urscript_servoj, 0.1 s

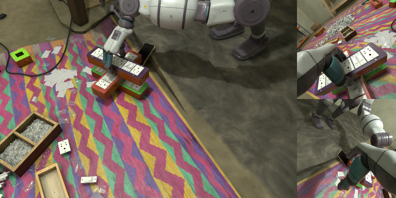R joints 72 46 -44 88 88 -84 -97, 654 -278 247, 0 0 -100, -50 87 0, 103, tips 21 -4 153, 30 119 155, 6 119 155. L joints 61 3 -41 79 -24 -77 73, 758 -20 134, -2 1 -100, -87 -50 1, 70, tips 22 -13 153, 30 -103 155, 6 -103 155. Torso joints 69. Camera 996 713 824, -30 -55 -78, -88 47 1
servoj([1.2624, 0.8112, -0.7593, 1.5445, 1.5423, -1.4721, -1.6981]) # right
rq_move(35) # right
set_thumb([0.021, -0.004, 0.153]) # right
set_index([0.030, 0.119, 0.155]) # right
set_middle([0.006, 0.119, 0.155]) # right
servoj([1.0686, 0.0509, -0.7149, 1.3829, -0.4107, -1.3484, 1.2823]) # left
rq_move(105) # left
set_thumb([0.022, -0.013, 0.153]) # left
set_index([0.030, -0.103, 0.155]) # left
set_middle([0.006, -0.103, 0.155]) # left
set_torso([0.069])

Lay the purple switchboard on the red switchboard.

rq_move(36) # right
set_thumb([0.022, -0.003, 0.154]) # right
set_index([0.030, 0.120, 0.155]) # right
servoj([1.0672, 0.0520, -0.7147, 1.3860, -0.4109, -1.3497, 1.2818]) # left
rq_move(138) # left
set_thumb([0.023, -0.041, 0.149]) # left
set_index([0.029, -0.085, 0.153]) # left
set_middle([0.006, -0.093, 0.153]) # left
